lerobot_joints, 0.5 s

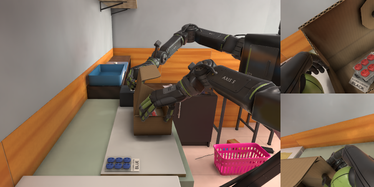R joints 110 49 -126 104 -85 1 -106, 546 -79 151, -1 86 -50, 100 1 1, 5, tips 16 43 119, 21 61 123, 4 65 123, -12 72 120, -27 68 110. L joints 81 49 -85 126 40 -70 84, 485 104 92, 17 -21 -96, -98 5 -19, 59, tips 14 -13 125, 21 -89 125, 4 -86 125, -13 -90 121, -27 -92 108. Torso joints 374. Base. Camera 548 682 384, -1 -94 -34, -100 1 1
{"right_j1.pos": 110.3, "right_j2.pos": 49.2, "right_j3.pos": -126.0, "right_j4.pos": 104.5, "right_j5.pos": -85.0, "right_j6.pos": 0.8, "right_j7.pos": -106.4, "right_grip.pos": 6, "right_thumb_x.pos": 16.4, "right_thumb_y.pos": 42.7, "right_thumb_z.pos": 118.8, "right_index_x.pos": 20.6, "right_index_y.pos": 61.1, "right_index_z.pos": 122.7, "right_middle_x.pos": 3.9, "right_middle_y.pos": 64.9, "right_middle_z.pos": 123.1, "right_ring_x.pos": -12.3, "right_ring_y.pos": 72.0, "right_ring_z.pos": 120.5, "right_little_x.pos": -27.3, "right_little_y.pos": 68.3, "right_little_z.pos": 109.5, "left_j1.pos": 81.3, "left_j2.pos": 48.8, "left_j3.pos": -85.0, "left_j4.pos": 125.7, "left_j5.pos": 39.5, "left_j6.pos": -70.3, "left_j7.pos": 83.9, "left_grip.pos": 62, "left_thumb_x.pos": 13.5, "left_thumb_y.pos": -13.2, "left_thumb_z.pos": 124.7, "left_index_x.pos": 20.8, "left_index_y.pos": -88.7, "left_index_z.pos": 125.4, "left_middle_x.pos": 3.8, "left_middle_y.pos": -86.5, "left_middle_z.pos": 125.2, "left_ring_x.pos": -12.8, "left_ring_y.pos": -89.9, "left_ring_z.pos": 121.3, "left_little_x.pos": -27.4, "left_little_y.pos": -91.7, "left_little_z.pos": 108.3, "t1.pos": 373.8, "forward.pos": 0.0, "left.pos": 0.0, "turn_left.pos": 0.0}

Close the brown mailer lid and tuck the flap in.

{"right_j1.pos": 104.9, "right_j2.pos": 49.7, "right_j3.pos": -118.7, "right_j4.pos": 102.7, "right_j5.pos": -85.5, "right_j6.pos": 4.9, "right_j7.pos": -108.2, "right_grip.pos": 0, "right_thumb_x.pos": 17.2, "right_thumb_y.pos": 55.3, "right_thumb_z.pos": 114.5, "right_index_x.pos": 20.4, "right_index_y.pos": 47.9, "right_index_z.pos": 119.9, "right_middle_x.pos": 4.4, "right_middle_y.pos": 56.5, "right_middle_z.pos": 122.0, "right_ring_x.pos": -12.3, "right_ring_y.pos": 68.3, "right_ring_z.pos": 120.5, "right_little_x.pos": -27.3, "right_little_y.pos": 61.4, "right_little_z.pos": 109.6, "left_j1.pos": 81.1, "left_j2.pos": 48.5, "left_j3.pos": -85.3, "left_j4.pos": 125.0, "left_j5.pos": 40.6, "left_j6.pos": -70.1, "left_j7.pos": 83.5, "left_grip.pos": 69, "left_thumb_x.pos": 15.3, "left_thumb_y.pos": -6.5, "left_thumb_z.pos": 124.6, "left_index_x.pos": 20.8, "left_index_y.pos": -87.2, "left_index_z.pos": 125.3, "left_middle_x.pos": 4.1, "left_middle_y.pos": -88.8, "left_middle_z.pos": 125.1, "left_ring_x.pos": -12.7, "left_ring_y.pos": -89.2, "left_ring_z.pos": 121.4, "left_little_x.pos": -27.4, "left_little_y.pos": -91.9, "left_little_z.pos": 108.6, "t1.pos": 373.8, "forward.pos": 0.0, "left.pos": -0.1, "turn_left.pos": 0.0}
